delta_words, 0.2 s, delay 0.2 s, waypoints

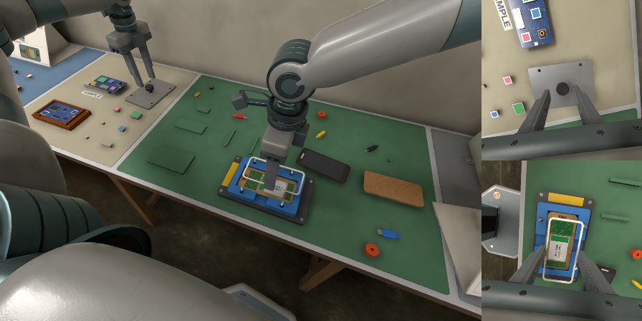R 80 439 306, 1 100 0, 37 0 93, 68. L -335 450 713, 0 100 0, 46 0 89, 48. Base. Camera 513, 0 79 61, 100 0 0

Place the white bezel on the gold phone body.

R left 13 down 25 near 3 tipaway 0 close 1 L right 1 tipaway 0 B500500500
